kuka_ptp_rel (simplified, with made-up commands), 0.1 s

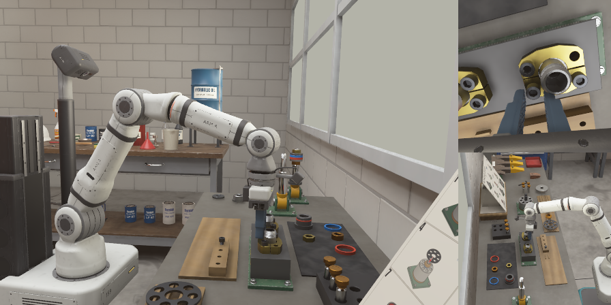R joints 11 25 82 0 72 -8, 620 -106 92, 0 0 -100, -5 -100 0, 21. Torso joints 277. Base. Camera 679 -957 397, -16 98 -13, 99 17 2

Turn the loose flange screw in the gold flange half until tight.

PTP_REL {A1 -0.11, A2 -0.05, A3 0.07, A4 -0.02, A5 -0.04, A6 6.18}
GRIP(12.1)
